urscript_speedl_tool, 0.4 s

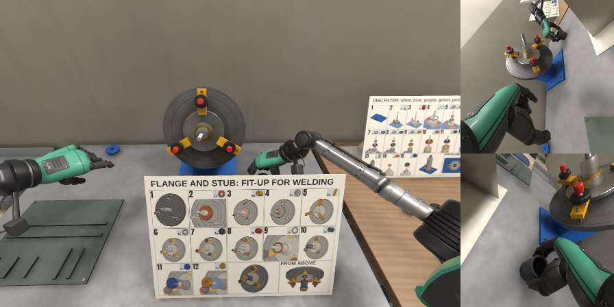R 117 531 455, 0 100 0, -95 0 31, 40, tips 15 20 124, 24 74 125, 5 75 125, -9 40 58, -21 40 53. L -369 404 374, -9 80 59, -84 25 -48, 44, tips 15 -6 125, 15 -88 126, 6 -43 75, -10 -41 66, -21 -39 60. Base. Head -12 40. Camera 566, 0 66 75, 100 -1 0

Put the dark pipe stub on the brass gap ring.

speedl(in_tool([0.009, -0.001, -0.176, 0.07, -0.19, -0.04]), a=5) # right
rq_move(189) # right
set_thumb([0.000, 0.000, 0.000]) # right
set_index([0.000, 0.000, 0.000]) # right
set_middle([0.000, 0.000, 0.000]) # right
set_ring([-0.002, 0.002, -0.004]) # right
set_little([-0.001, 0.002, -0.002]) # right
speedl(in_tool([0.000, 0.000, 0.000, 0.00, 0.00, 0.00]), a=5) # left
rq_move(138) # left
set_thumb([0.000, 0.000, 0.000]) # left
set_index([0.000, 0.000, 0.000]) # left
set_middle([0.000, 0.000, 0.000]) # left
set_ring([0.000, 0.000, 0.000]) # left
set_little([0.000, 0.000, 0.000]) # left
set_base([0.000, 0.000, 0.000])
set_head([0.00, 0.00])
